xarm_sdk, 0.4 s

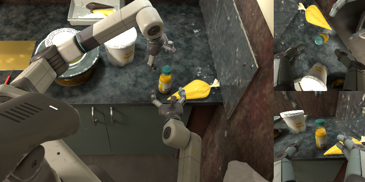R 579 157 124, 67 70 -25, 72 -69 -1, 95, tips 0 -57 146, 12 55 147, -12 55 147. L 629 241 228, 30 -5 -95, -95 -7 -30, 81, tips 0 50 146, 12 -48 146, -12 -48 146. Camera 37 -196 1033, 41 40 -82, 70 -72 0
right.set_servo_cartesian([579.3, 156.9, 124.0, -177.7, -75.5, 43.7])
right.set_gripper_position(639)
right.move_thumb(0.0, -56.9, 145.9)
right.move_index(11.5, 55.0, 146.6)
right.move_middle(-11.5, 55.0, 146.6)
left.set_servo_cartesian([628.5, 241.4, 228.2, -162.4, -3.8, -87.0])
left.set_gripper_position(544)
left.move_thumb(0.0, 50.1, 145.6)
left.move_index(11.5, -47.7, 146.4)
left.move_middle(-11.5, -47.7, 146.4)

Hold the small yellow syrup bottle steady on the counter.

right.set_servo_cartesian([585.5, 160.3, 115.2, -179.5, -75.1, 44.5])
right.set_gripper_position(631)
right.move_thumb(0.0, -55.8, 145.3)
right.move_index(11.5, 55.1, 146.9)
right.move_middle(-11.5, 55.1, 146.9)
left.set_servo_cartesian([633.6, 233.8, 224.9, -162.1, -1.3, -88.0])
left.set_gripper_position(463)
left.move_thumb(0.0, 41.7, 145.6)
left.move_index(11.5, -39.2, 146.5)
left.move_middle(-11.5, -39.2, 146.5)
